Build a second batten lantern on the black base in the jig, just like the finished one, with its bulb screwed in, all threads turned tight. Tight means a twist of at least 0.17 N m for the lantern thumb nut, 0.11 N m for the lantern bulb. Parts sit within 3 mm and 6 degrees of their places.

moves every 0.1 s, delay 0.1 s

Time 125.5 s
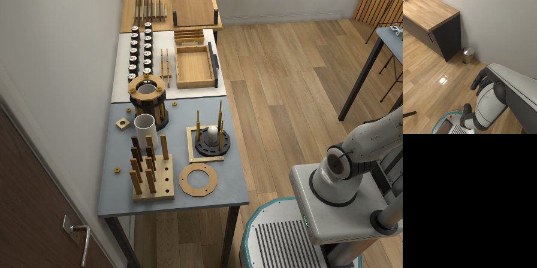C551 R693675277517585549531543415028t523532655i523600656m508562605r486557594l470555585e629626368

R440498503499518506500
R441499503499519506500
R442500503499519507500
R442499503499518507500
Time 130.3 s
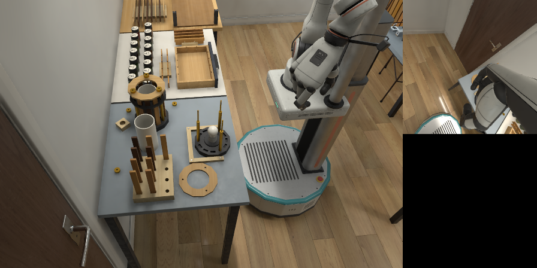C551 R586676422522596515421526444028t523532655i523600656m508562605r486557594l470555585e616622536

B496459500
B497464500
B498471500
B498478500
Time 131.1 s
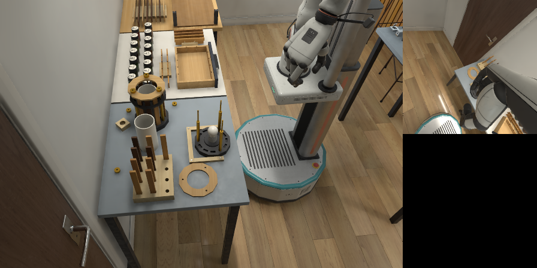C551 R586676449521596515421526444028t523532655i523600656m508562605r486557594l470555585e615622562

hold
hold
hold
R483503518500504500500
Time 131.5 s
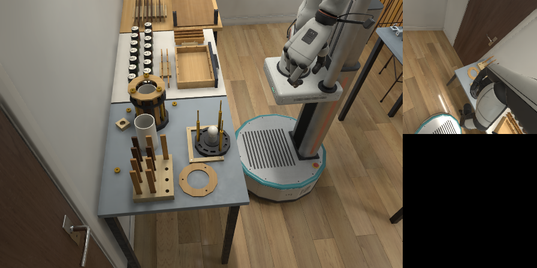C551 R586676448521596515421526444028t523532655i523600656m508562605r486557594l470555585e615622562

R467507534500507501500
R460507541499508501500
R461507540499509501500
R461508539500509501500
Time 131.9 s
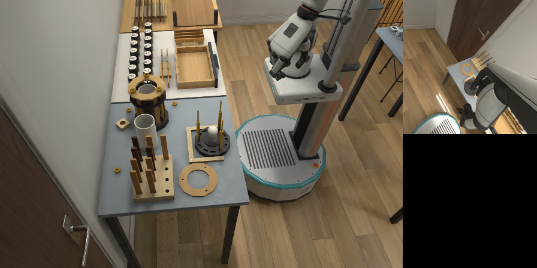C551 R573679461523597512416526452028t523532655i523600656m508562605r486557594l470555585e617623570

R460508540501509502500
R460508540501509502500
R461508540501509502500
R461508541501508502500
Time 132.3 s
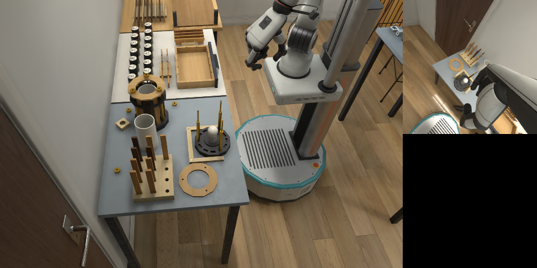C551 R555682477524597509410525463028t523532655i523600656m508562605r486557594l470555585e622623576

R462509542501509502500
R464509542501509503500
R466509544501509503500
R468508546501509502500
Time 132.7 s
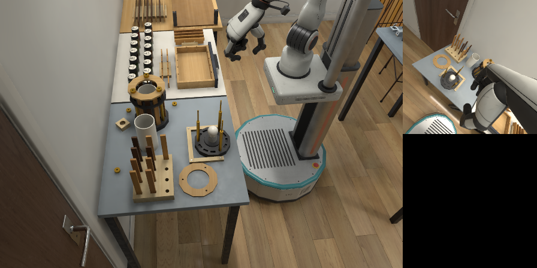C551 R539687494523597506406524475028t523532655i523600656m508562605r486557594l470555585e628624577

R471509548501510502500
R474510549501510503500
R477510550501510502500
R481509551501509502500
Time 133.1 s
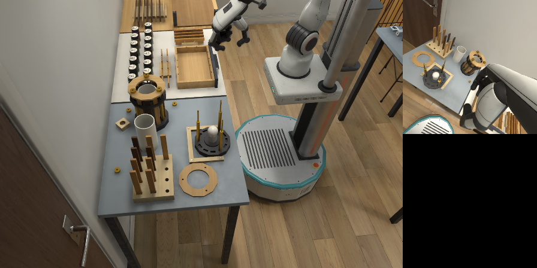C551 R526691514522597502403522489028t523532655i523600656m508562605r486557594l470555585e633625575

R484510552502509502500
R488511555502510502500
R491510555502510502500
R495510556502510502500
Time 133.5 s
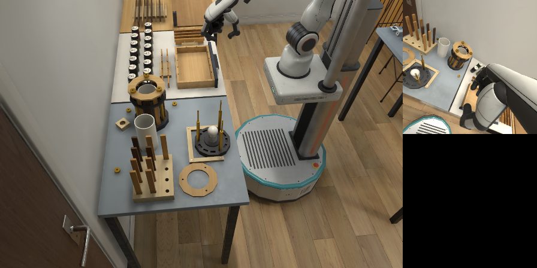C551 R519695537521598499402521503028t523532655i523600656m508562605r486557594l470555585e638625571

R498510555502510502500
R500510555502510502500
R502510555502509502500
R504510555502509501500
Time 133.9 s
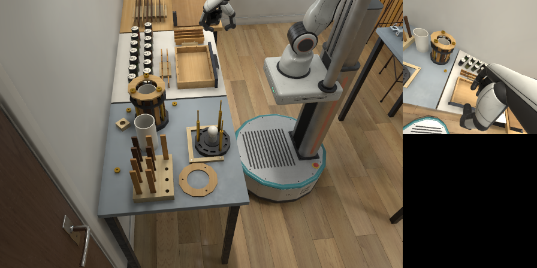C551 R518699557519598496403519515028t523532655i523600656m508562605r486557594l470555585e642626566

R504511554502509501500
R505511554503509501500
R507512554503510501500
R510512554502510501500
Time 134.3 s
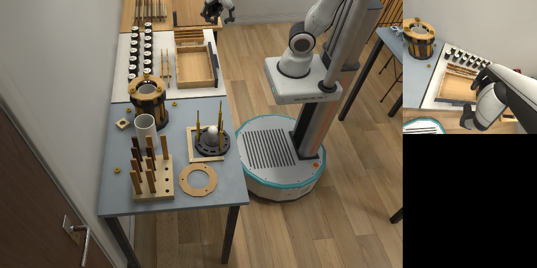C551 R519704584517598494406518530028t523532655i523600656m508562605r486557594l470555585e642627558

R514514554502510501500
R517514551503510501500
R519515549503510501500
R522516548503510501500
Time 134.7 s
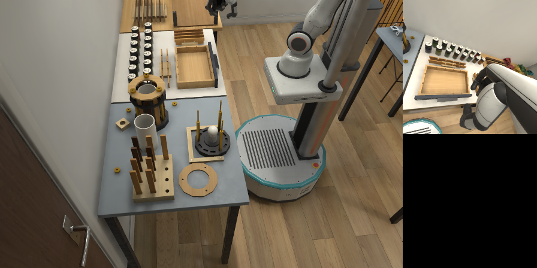C551 R524710604514599492411516542028t523532655i523600656m508562605r486557594l470555585e638626552

R525517547503510501500
R529518545503510501500
R531519543503510501500
R533519539503510501500
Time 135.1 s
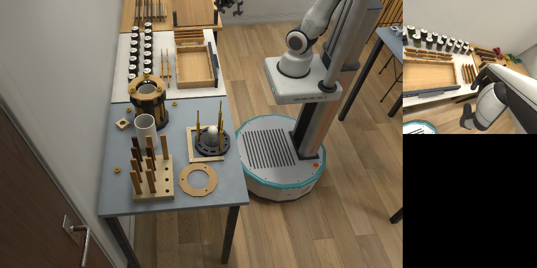C551 R536718626510599492419513557028t523532655i523600656m508562605r486557594l470555585e634626548

R536519538503510501500
R538520536504509500500
R539521535504509500500
R540521534503510500500
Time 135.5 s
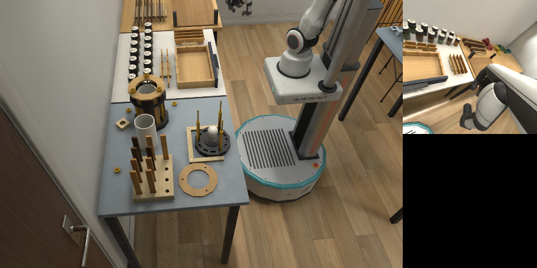C551 R549725641507600493426510567028t523532655i523600656m508562605r486557594l470555585e628625546

R542521532503510500500
R541520531503509500500
R542521531503509500500
R542521531503509500500
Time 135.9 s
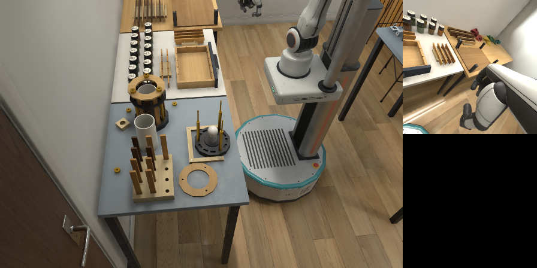C551 R568735657504600495437506578028t523532655i523600656m508562605r486557594l470555585e621624549

R541521531503509500500
R542521532503510500500
R538519529503509500500
R524512517502506499500
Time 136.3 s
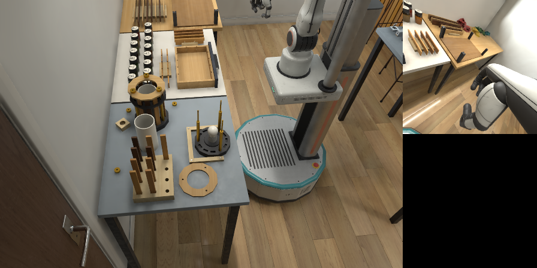C551 R585745671501600497449503586028t523532655i523600656m508562605r486557594l470555585e616622559

R509505506
hold
hold
hold
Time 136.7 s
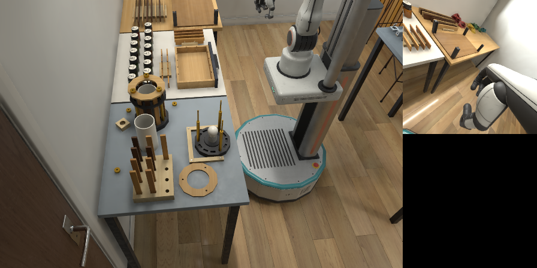C551 R590747674502600498452503587028t523532655i523600656m508562605r486557594l470555585e616622564

hold
R500499499
R500499498
hold
hold
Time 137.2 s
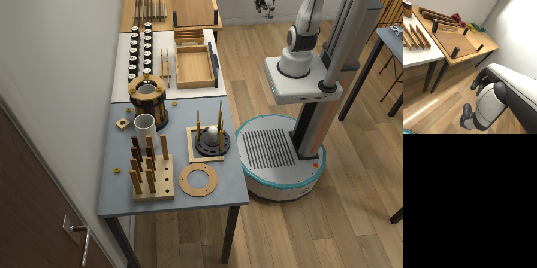C551 R590747674502600498452503588028t523532655i523600656m508562605r486557594l470555585e616622563

hold
R516509513501503501500
R531516523502507501500
R525513518
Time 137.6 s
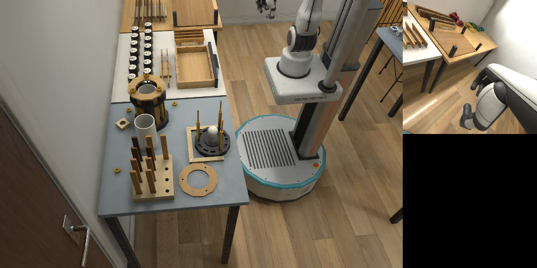C551 R592748676502600499453502588028t523532655i523600656m508562605r486557594l470555585e615622566

hold
hold
hold
hold
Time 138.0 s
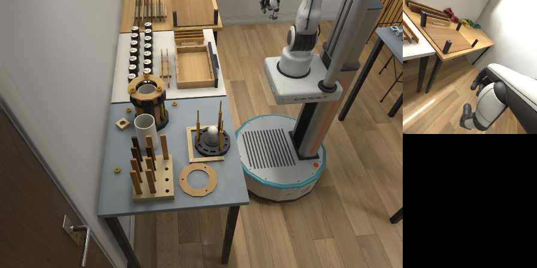C551 R598751680501600499457501590028t523532655i523600656m508562605r486557594l470555585e616623571

R500502500
R500506500e500507500
R500511499e500513499
R500515499e500517499
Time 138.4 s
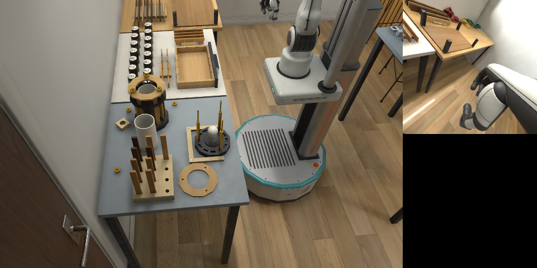C551 R598753681501600500457501590028t523532655i523600656m508562605r486557594l470555585e616624572

R500518500e500519500
R500523500e500521502
R500526499e500521504
R499523499e500520502
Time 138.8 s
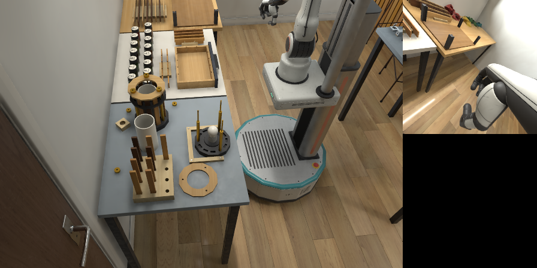C551 R598763681501600500457501590028t523532655i523600656m508562605r486557594l470555585e616632572

R499521499e500521500
R499519499e500521499
R500520499e500521500
R500520500e500520501
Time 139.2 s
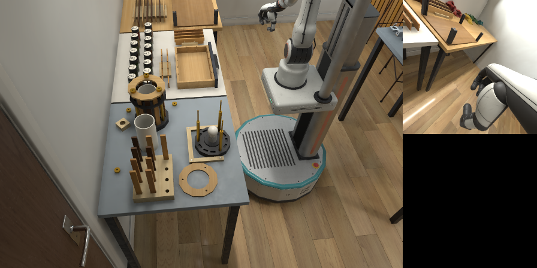C551 R598772680501600500457501590028t523532655i523600656m508562605r486557594l470555585e616641572

R500519500e500520500
R500520499e500520500
R499520499e500521500
R499519499e500521499
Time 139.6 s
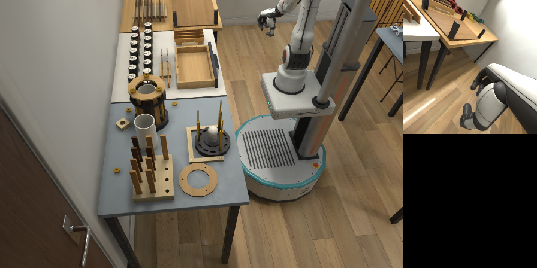C551 R598781680501600500457501590028t523532655i523600656m508562605r486557594l470555585e616649573

R500519500e500520500
R500520500e500520500
R500520499e500521500
R499521499e500521500
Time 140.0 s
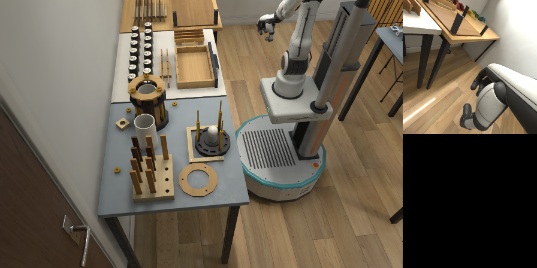C551 R598789681501600500457501590028t523532655i523600656m508562605r486557594l470555585e616658573

R499519499e500520499
R500519500e500520500
R500519500e500520500
R500521499e500521500
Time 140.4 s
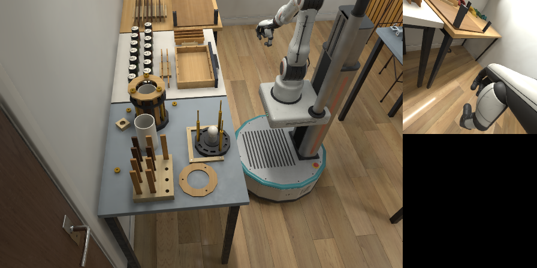C551 R598799680501600500457501590028t523532655i523600656m508562605r486557594l470555585e616667572

R499520499e500521500
R500519499e500521499
R500519500e500521499
R500520500e500521500
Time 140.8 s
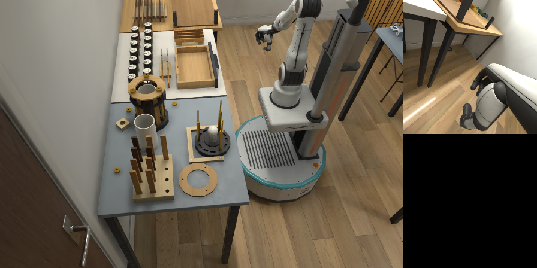C551 R598808680501600500457501590028t523532655i523600656m508562605r486557594l470555585e616676572

R499519500e500521499
R499515499e500521496
R500510499e500515496
R500506500e500508499
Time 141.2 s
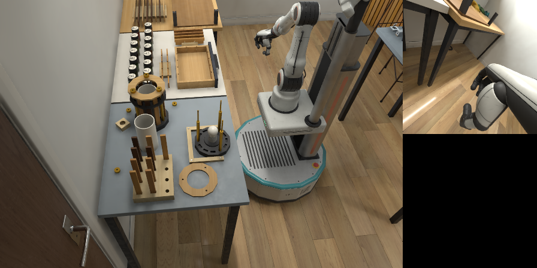C551 R598815680501600500457501590028t523532655i523600656m508562605r486557594l470555585e616686572

R500502500
hold
hold
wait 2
R500503500e500504500
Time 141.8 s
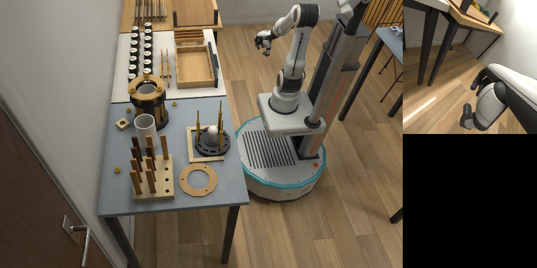C551 R598816680501600500457501590028t523532655i523600656m508562605r486557594l470555585e616687571

R500508500e500509500
R500513499e500514500
R499517499e500518500
R499522499e500521501
